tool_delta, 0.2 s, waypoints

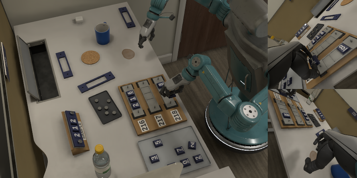R 67 1135 1181, 0 100 0, -65 0 -76, 35, tips 15 12 111, 15 82 112, 6 44 74. L 171 1148 862, 0 100 0, 94 0 33, 15, tips 17 -26 107, 17 -66 108, 6 -44 63. Base. Camera 1228, 0 79 62, 100 0 0

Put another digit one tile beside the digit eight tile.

R500500500500500501499t500500500i500500500m500499499 L551500517500500500485t500494497i501508497m500500500 B500500500
